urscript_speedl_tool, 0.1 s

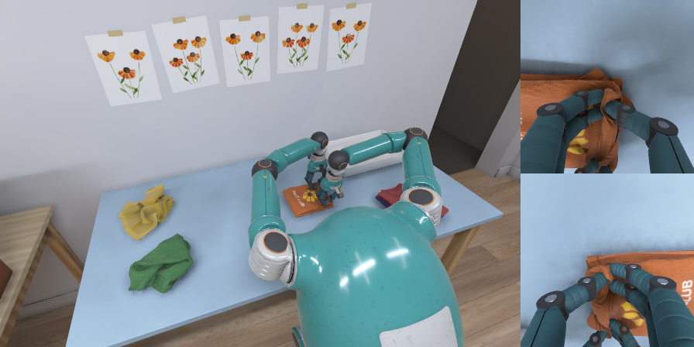R 235 808 855, -5 99 15, -95 0 -30, 1, tips 0 -8 143, 12 10 146, -12 9 145. L 206 811 964, 1 100 0, 96 -1 29, 0, tips 0 5 141, 12 -10 145, -12 -10 145. Base. Camera 843, -4 60 80, 100 6 0

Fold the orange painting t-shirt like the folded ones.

speedl(in_tool([-0.003, -0.014, -0.010, 0.00, 0.00, 0.00]), a=5) # right
rq_move(201) # right
set_thumb([0.000, -0.035, 0.002]) # right
set_index([0.000, 0.024, 0.000]) # right
set_middle([0.000, 0.017, 0.004]) # right
speedl(in_tool([-0.001, 0.011, -0.010, 0.00, 0.00, 0.00]), a=5) # left
rq_move(187) # left
set_thumb([0.000, 0.041, 0.007]) # left
set_index([0.000, -0.030, 0.003]) # left
set_middle([0.000, -0.029, 0.001]) # left
set_base([0.000, 0.000, 0.00])
